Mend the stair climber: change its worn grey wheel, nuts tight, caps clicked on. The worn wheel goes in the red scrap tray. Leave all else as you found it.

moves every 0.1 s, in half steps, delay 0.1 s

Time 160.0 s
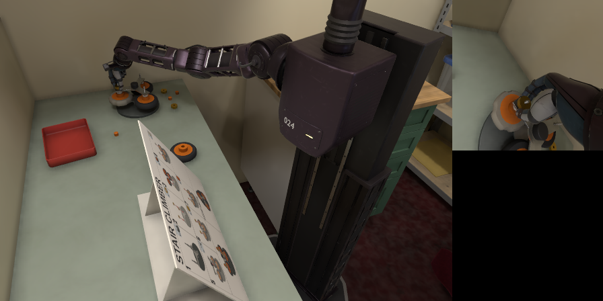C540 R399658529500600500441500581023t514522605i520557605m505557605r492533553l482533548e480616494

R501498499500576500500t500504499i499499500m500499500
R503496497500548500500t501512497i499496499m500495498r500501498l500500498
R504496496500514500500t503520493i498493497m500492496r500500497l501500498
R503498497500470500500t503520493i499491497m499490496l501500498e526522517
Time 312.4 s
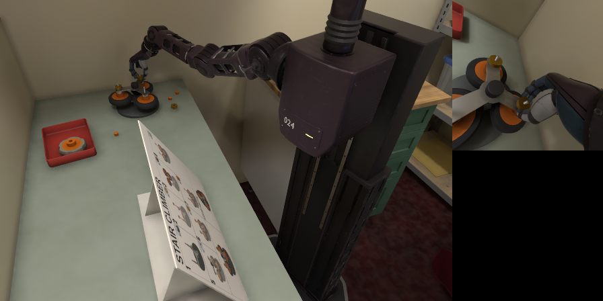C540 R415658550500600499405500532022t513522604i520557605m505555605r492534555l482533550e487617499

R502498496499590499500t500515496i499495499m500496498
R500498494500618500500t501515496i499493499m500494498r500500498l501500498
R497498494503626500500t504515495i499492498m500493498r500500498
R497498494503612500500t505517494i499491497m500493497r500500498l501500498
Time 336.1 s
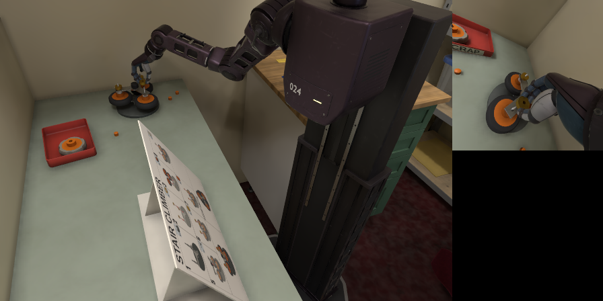C540 R424650525500600500406500535018t513524604i521556605m505553605r492535547l482535543e507617493

R500498497
hold
Re493502493
Re484512480
Re476520468
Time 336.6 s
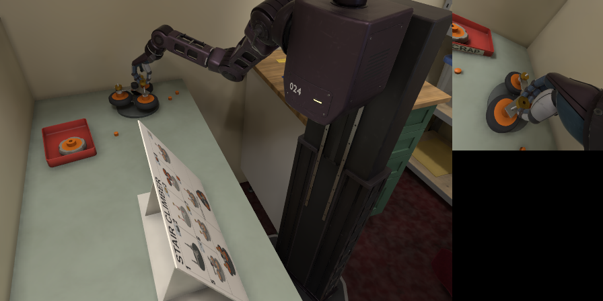C540 R424650525500600500406500535018t513524604i521556605m505553605r492535547l482535543e507617492

Re474520466
Rt500511497i498493498m501496499r499501500
hold
hold
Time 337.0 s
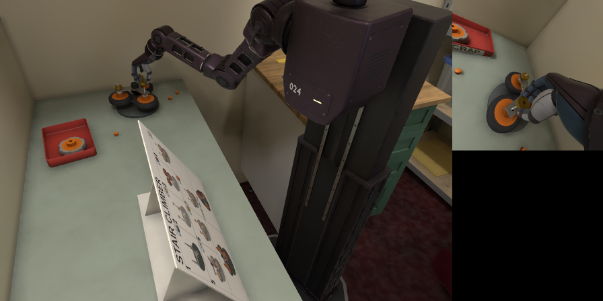C540 R424650525500600500406500535019t513524604i520556605m505554605r491535547l482535543e503620487

R501502499
R500504500
R499508499
R500508497
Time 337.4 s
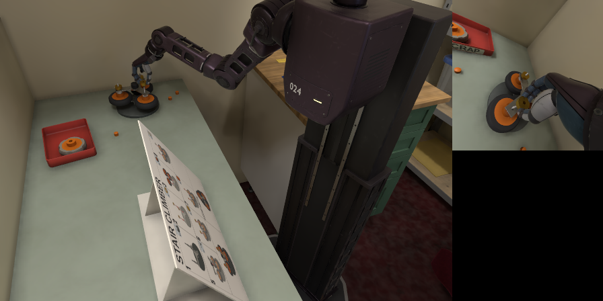C540 R424651526500600500406500535019t512524604i520556605m506554605r491536547l482535543e503620487

R500510497
R500510497
hold
hold
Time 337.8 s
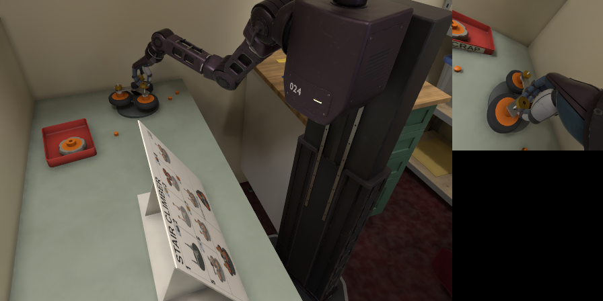C540 R424653525500600500406500535019t512524604i520556605m506554605r491536547l482535543e503621486

hold
R501508499500474500500t502516495i499491498m499493497
R501518499500448500500t502519493i499490497m499491496
R501518499500434500500t502520493i499489497
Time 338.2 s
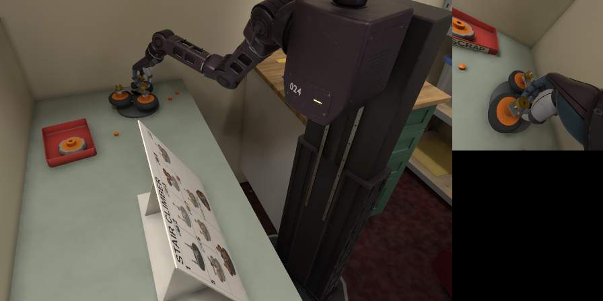C540 R424654525500600500403501524018t512524604i520556605m505554605r491536547l482535543e503620487

R501516499500434500500
R499508496499432501500i498488497
R499504493499444501500
R500500494500504500500e508496506
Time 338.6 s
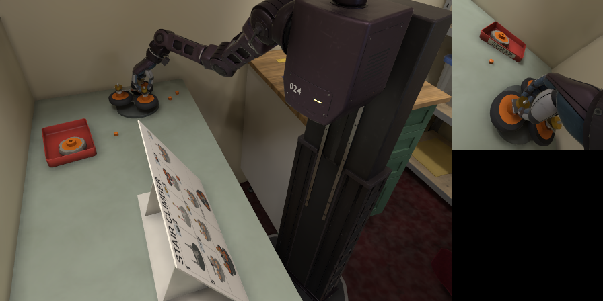C540 R424657526500600499402500478017t513524604i520555605m505553605r491536547l482535543e500613493

R503500494501572499500e542538483
R503500492501610499500
R502500493501620501500
R500500494501620501500
